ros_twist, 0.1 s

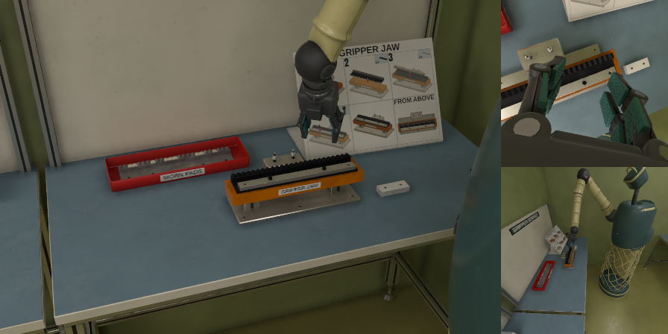R 623 -346 211, 11 -40 -91, -96 -27 0, 60. Camera 49 793 936, 47 -69 -55, -83 -56 -1

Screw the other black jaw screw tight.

twist: {linear: {x: 0.003, y: -0.002, z: 0.034}, angular: {x: -0.26, y: -0.08, z: 0.66}}
gripper: {position: 0.060}
